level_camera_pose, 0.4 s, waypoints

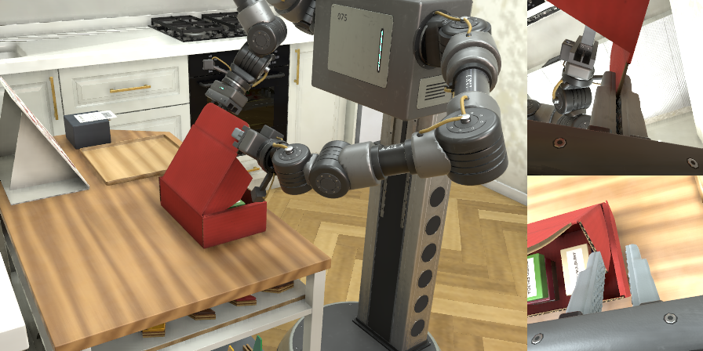R -140 484 1363, -57 74 -35, -50 3 87, 22. L -44 431 1179, -52 0 85, -70 -58 -43, 2. Base. Camera 657, 1 41 91, 100 -1 0
R465621591443574465450503587022 L489608545448500585430442457002 B500500500

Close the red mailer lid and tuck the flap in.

R455618596470592473448508585031 L488608545448500585430443457000
